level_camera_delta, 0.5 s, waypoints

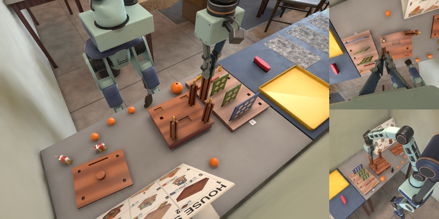R 120 388 418, 1 100 0, -86 0 -51, 7. Base. Camera 629, -3 81 58, 100 4 0

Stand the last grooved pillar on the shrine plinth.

R354527469500503501493
